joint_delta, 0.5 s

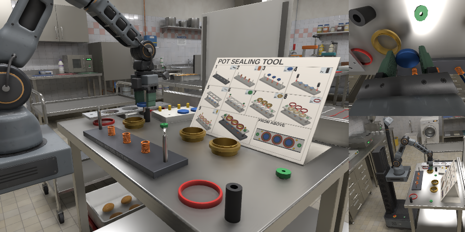R joints -1 21 109 0 50 -9, 486 6 106, 0 0 -100, 18 -98 0, 50. Torso joints 519. Base. Camera 24 -754 273, 60 76 -24, 78 -62 -1

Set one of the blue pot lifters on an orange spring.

R543335745499424459490 B500500500
